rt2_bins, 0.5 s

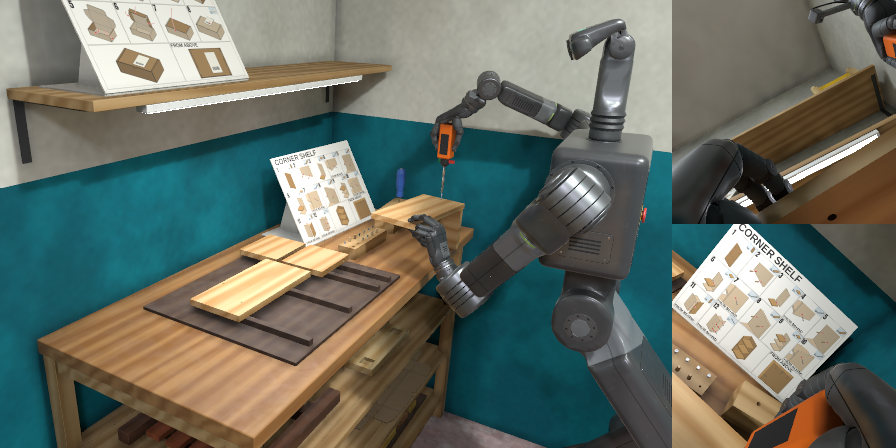R 470 -435 325, 2 0 -100, 100 -2 2, 36, tips 15 20 124, 20 71 125, 5 71 126, -12 68 122, -28 67 109. L 455 -170 146, 95 -22 20, 20 -4 -98, 11, tips 14 -35 123, 23 -61 124, 3 -60 125, -10 -43 56, -22 -42 51. Base. Camera -77 1287 689, 45 -83 -34, -88 -48 3

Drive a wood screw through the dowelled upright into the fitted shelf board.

0 128 128 127 128 128 128 198 128 128 128 128 128 128 128 128 128 128 128 128 128 128 128 128 128 128 128 128 128 254 128 128 128 128 128 128 128 128 128 128 128 128 128 128 128 128 128 128
